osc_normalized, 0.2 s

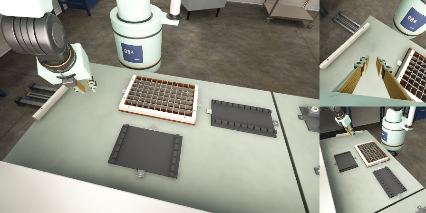R 506 -71 87, -38 -18 -91, -46 89 2, 30. Camera 909 310 581, -60 -10 -79, -20 98 3

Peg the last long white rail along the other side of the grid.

[-0.015, -0.246, 0.002, -0.011, 0.002, -0.223, 0.65]
